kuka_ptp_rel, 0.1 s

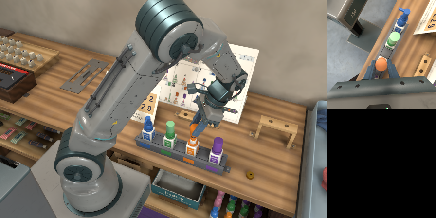R joints 63 29 32 116 -5 61 -150, 371 -191 150, -21 34 -92, 84 54 1, 29. Torso joints 527. Base. Camera -251 -364 832, 66 31 -68, 42 -91 0

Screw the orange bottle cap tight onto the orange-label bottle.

PTP_REL {A1 -0.18, A2 0.15, A3 -0.06, A4 -0.28, A5 -0.14, A6 0.26, A7 0.09}
GRIP(25.2)
